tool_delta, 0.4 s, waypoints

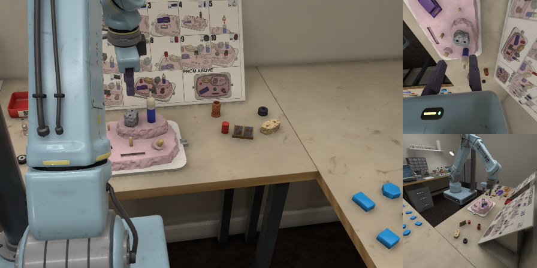R -143 474 806, 1 100 0, -25 0 97, 46. Camera 631, 3 61 79, 100 -4 0

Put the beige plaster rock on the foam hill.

R360486512500501482496
